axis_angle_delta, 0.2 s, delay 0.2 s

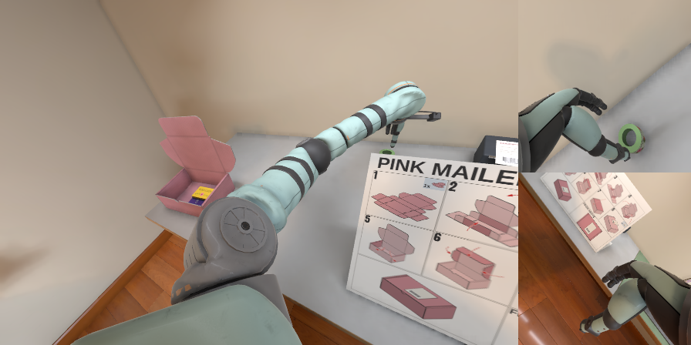R 418 -341 143, 0 0 -100, 64 76 0, 66, tips 13 0 104, 18 78 106, 3 79 105. L 697 509 77, 1 2 -100, -67 -74 -2, 67, tips 13 1 104, 18 -79 105, 3 -79 105. Base. Head 71 34. Camera 153 84 493, 11 78 -61, 92 -32 -24

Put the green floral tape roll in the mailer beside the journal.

right position: 0.1 0.0 -0.1; gripper: 6.6; thumb: 0.0 0.0 0.0; index: 0.0 0.0 0.0; middle: 0.0 0.0 0.0
left position: -0.3 0.0 -3.3; rotation: 0.78 -0.43 -0.46 0.1; gripper: 6.8; thumb: 0.0 0.1 0.0; index: 0.0 0.0 0.0; middle: 0.0 0.0 0.0
base: 0.0 0.0 0.0
head: -0.1 0.0
